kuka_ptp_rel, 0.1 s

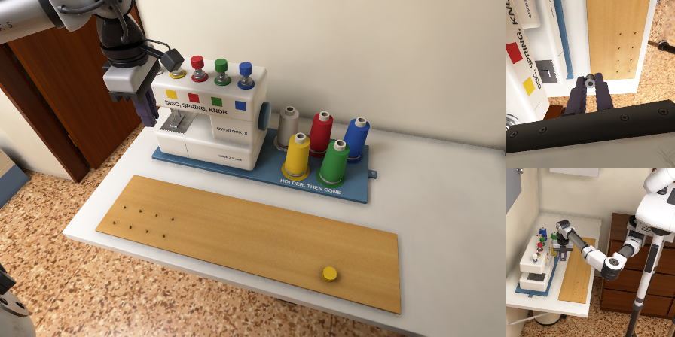R joints -91 94 81 119 -98 -97 34, 597 223 230, 0 0 -100, -89 -46 0, 14. Torso joints 658. Base. Camera 342 -194 588, 54 37 -76, 55 -83 -1

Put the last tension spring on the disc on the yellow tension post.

PTP_REL {A1 2.17, A2 0.98, A3 -0.60, A4 -3.90, A5 -0.61, A6 -0.79, A7 -2.39}
GRIP(11.8)
